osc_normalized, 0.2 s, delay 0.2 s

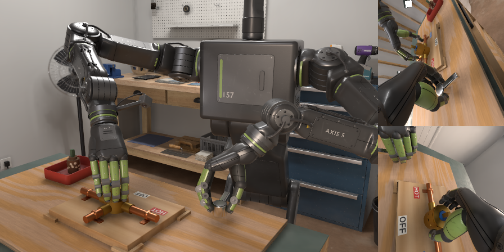R 510 -165 78, 1 0 -100, 73 68 0, 67, tips 15 6 124, 21 88 125, 4 88 125, -12 88 121, -27 87 110. L 454 51 52, 33 3 -94, -10 100 0, 25, tips 15 -28 124, 20 -69 125, 4 -67 126, -12 -63 122, -28 -65 109. Base. Camera 1094 258 405, -89 -39 -26, -40 92 -1

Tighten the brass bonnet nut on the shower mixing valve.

[-0.002, -0.008, 0.001, -0.014, -0.002, 0.420, -0.40, 0.000, 0.000, 0.000, 0.000, 0.000, 0.000, 0.000, 0.000, 0.000, 0.000, 0.000, 0.000, 0.000, 0.000, 0.000, 0.000, 0.000, 0.000, 0.000, 0.000, 0.000, 0.80, 0.000, 0.000, 0.000, 0.000, 0.000, 0.000, 0.000, 0.000, 0.000, 0.000, 0.000, 0.000, 0.000, 0.000, 0.000, 0.000, 0.000, 0.000]
